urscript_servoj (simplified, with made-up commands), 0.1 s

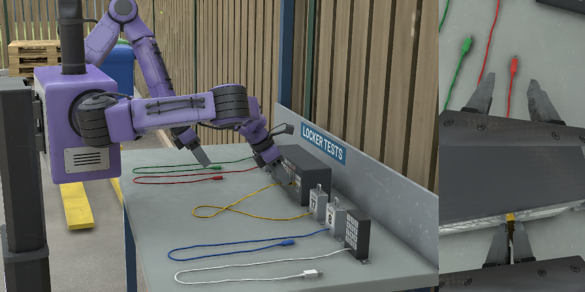R joints 100 23 65 88 46 73 64, 625 -83 937, 52 -7 -85, -13 -99 0, 11. L joints 144 19 25 135 44 40 108, 453 148 951, 54 -5 -84, -9 -100 0, 52. Torso joints 777. Base. Camera -168 -1589 1506, 35 90 -27, 93 -36 0
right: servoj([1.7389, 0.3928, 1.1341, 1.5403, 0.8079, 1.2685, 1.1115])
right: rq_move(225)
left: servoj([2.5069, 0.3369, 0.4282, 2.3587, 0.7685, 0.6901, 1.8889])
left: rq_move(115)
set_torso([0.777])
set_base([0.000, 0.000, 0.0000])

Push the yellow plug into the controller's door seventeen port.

right: servoj([1.7294, 0.3854, 1.1343, 1.5134, 0.7935, 1.2495, 1.1145])
right: rq_move(255)
left: servoj([2.4998, 0.3336, 0.4267, 2.3467, 0.7755, 0.6828, 1.8833])
set_base([0.000, 0.000, 0.0005])
